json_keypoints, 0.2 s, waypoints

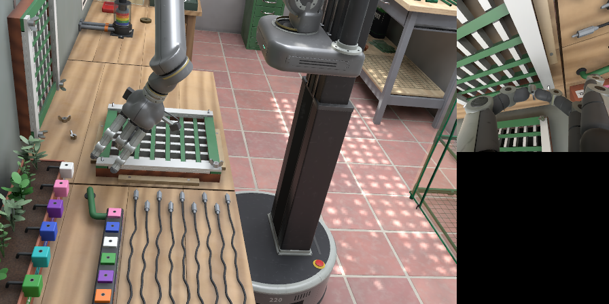R 553 323 869, 39 -13 -91, 39 92 3, 8, tips 0 -18 158, 30 109 169, 0 14 160, -30 108 169. Base. Camera 484 1468 1600, -16 -83 -54, -99 10 13
{"arm": {"points": [506.1, 338.4, 978.5, 547.2, 309.5, 868.6, 558.2, 335.7, 869.5], "thumb": [0.0, -18.0, 158.2], "index": [30.3, 109.3, 169.3], "middle": [0.0, 13.7, 160.4], "ring": [-30.3, 108.2, 169.5]}, "base": [0.0, 0.0, 0.000]}

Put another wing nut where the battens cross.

{"arm": {"points": [506.8, 337.6, 978.3, 554.2, 323.6, 868.6, 557.3, 343.4, 869.2], "thumb": [0.0, -15.3, 156.9], "index": [30.3, 114.9, 164.6], "middle": [0.0, 9.9, 158.9], "ring": [-30.3, 107.9, 169.7]}, "base": [-0.1, 0.0, 0.000]}
